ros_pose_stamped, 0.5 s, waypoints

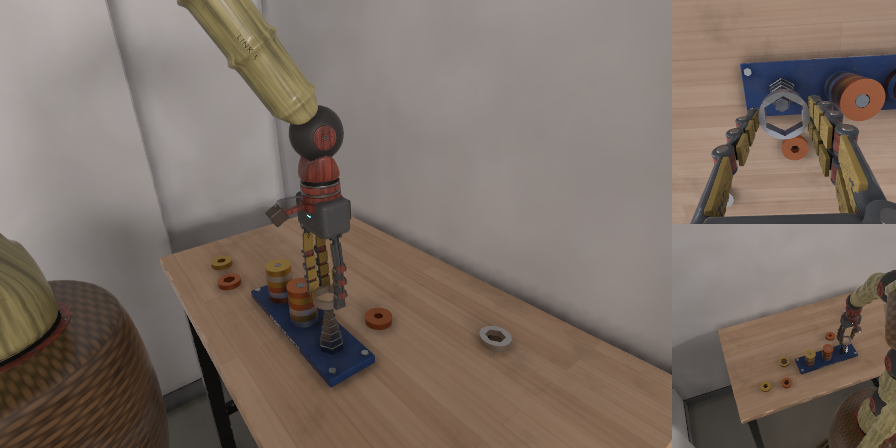R 443 -250 144, 0 0 -100, 32 95 0, 56. Base. Camera 3 -643 533, 70 58 -41, 62 -79 -6
pose: {position: {x: 0.4435, y: -0.2500, z: 0.1439}, orientation: {x: -0.162, y: -0.987, z: -0.002, w: 0.001}}
gripper: {position: 0.0560}
base: {forward: 0.0000, left: 0.0000, turn_left: 0.000}

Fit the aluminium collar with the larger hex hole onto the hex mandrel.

pose: {position: {x: 0.4395, y: -0.2506, z: 0.0999}, orientation: {x: -0.159, y: -0.987, z: 0.000, w: 0.003}}
gripper: {position: 0.0395}
